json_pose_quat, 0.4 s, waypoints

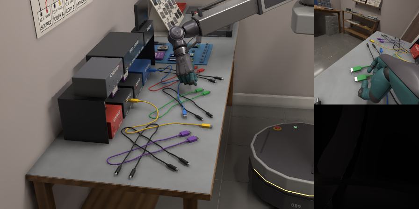R 450 574 31, -36 -15 -92, -29 96 -4, 10, tips 17 27 104, 18 68 105, 7 37 86, -8 31 78, -18 32 70. Base. Camera -89 2113 777, 38 -80 -46, -91 -41 -4
{"arm": {"position": [0.450, 0.574, 0.031], "rotation": [0.191, 0.141, -0.970, 0.050], "gripper": 0.010, "thumb": [0.017, 0.027, 0.104], "index": [0.018, 0.068, 0.105], "middle": [0.007, 0.037, 0.086], "ring": [-0.008, 0.031, 0.078], "little": [-0.018, 0.032, 0.070]}, "base": [0.000, 0.000, 0.000]}

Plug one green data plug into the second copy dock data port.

{"arm": {"position": [0.442, 0.581, 0.011], "rotation": [0.237, 0.136, -0.960, 0.058], "gripper": 0.018, "thumb": [0.016, 0.022, 0.105], "index": [0.017, 0.074, 0.105], "ring": [-0.008, 0.031, 0.077]}}
